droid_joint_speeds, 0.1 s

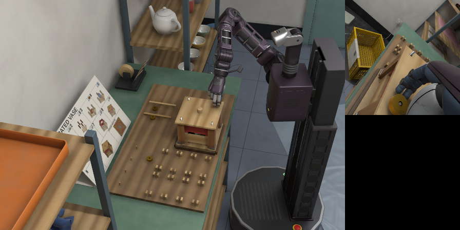R joints 130 35 -104 128 107 -45 24, 350 30 190, 1 -1 -100, 37 93 -1, 34, tips 12 16 105, 20 62 105, 5 62 105, -9 34 55, -18 33 49. Torso joints 546. Base. Camera 491 1536 1468, 3 -74 -67, -100 -1 -4

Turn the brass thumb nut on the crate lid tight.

[-0.85, -0.17, 0.69, -0.77, 1.16, -0.91, -2.73, 0.58, 0.000, 0.000, 0.000, 0.000, 0.000, 0.000, 0.000, 0.000, 0.000, 0.000, 0.000, 0.000, 0.006, 0.000, 0.011, 0.001, 0.000, 0.000, 0.00]
